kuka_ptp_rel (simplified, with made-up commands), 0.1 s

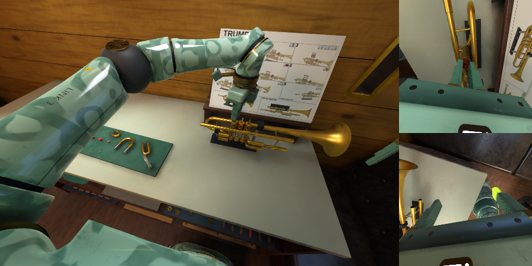R joints 90 79 -66 125 -130 134 -122, 360 -360 240, -1 0 -100, -87 -50 1, 110. L joints 104 3 -94 64 -117 109 -84, 544 -7 196, 1 0 -100, 94 -35 0, 13. Torso joints 328. Base. Head 15 48. Camera 146 20 522, 65 17 -74, 26 -97 0

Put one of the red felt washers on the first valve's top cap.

L: PTP_REL {A1 -0.45, A2 0.01, A3 -0.10, A4 0.11, A5 -0.12, A6 -0.45, A7 0.32}
L: GRIP(9.5)
